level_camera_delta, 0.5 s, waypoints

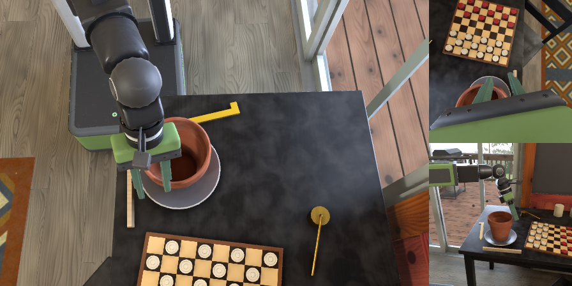R -115 714 180, -1 93 -38, -94 -14 -30, 41. Camera 896, 1 93 36, 100 -1 0

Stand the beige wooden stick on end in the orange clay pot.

R423513466519527489500
